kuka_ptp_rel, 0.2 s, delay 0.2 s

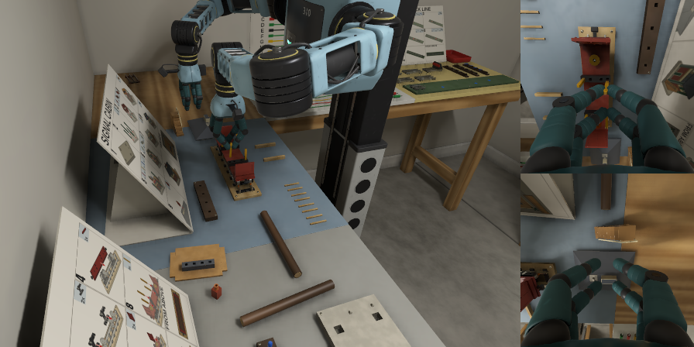R joints 72 68 -87 127 -104 83 -33, 371 -238 100, -1 0 -100, 3 -100 0, 15, tips 19 -16 131, 19 16 131, -19 15 131, -19 -16 131. L joints 87 31 -101 124 -100 82 94, 328 52 115, 0 1 -100, 100 0 0, 0, tips 19 7 131, 19 -10 131, -19 -6 131, -19 6 130. Torso joints 768. Base. Camera 545 839 588, -30 -76 -58, -94 34 4

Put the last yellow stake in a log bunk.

R: GRIP(15.8)
L: PTP_REL {A1 -0.06, A2 -0.70, A3 -0.69, A4 0.26, A5 -1.56, A6 0.17, A7 1.49}
L: GRIP(0.0)
